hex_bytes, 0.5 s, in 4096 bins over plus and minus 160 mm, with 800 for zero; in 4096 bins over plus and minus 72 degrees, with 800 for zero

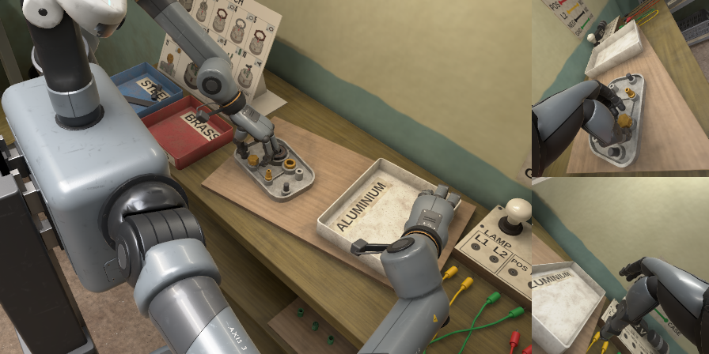R 308 774 632, 31 85 42, 37 -52 77, 96, tips 17 -13 122, 29 106 123, 6 107 125, -18 107 121. L -10 914 952, -2 100 0, -95 -1 30, 35, tips 17 -21 123, 26 -73 125, 6 -72 125, -13 -40 66. Camera 969, 1 72 70, 100 -2 0

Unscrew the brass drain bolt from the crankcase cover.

8027FC8078008008000008008008008008008008008008008008008008128087C880A806B22A23800800800800800800800800800800800800
